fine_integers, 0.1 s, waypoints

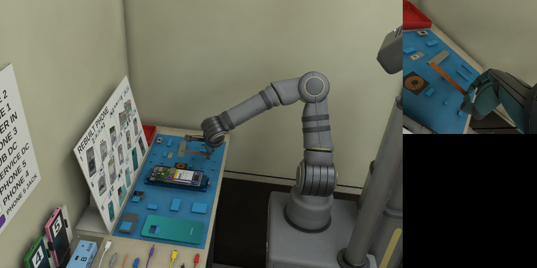R 396 -159 44, 9 0 -100, -8 -100 -1, 0, tips 15 28 90, 16 45 92, 6 37 56. Base. Camera 265 979 928, 12 -81 -57, -99 -16 3
39591,-15898,4379,-31295,1270,-1356,25,1477,2827,9045,1603,4529,9167,564,3695,5575,0,0,0

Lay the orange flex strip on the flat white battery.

42072,-9263,4374,-31205,1098,-739,18,1566,3141,8915,1660,4155,8972,561,3695,5564,-2,1,-1
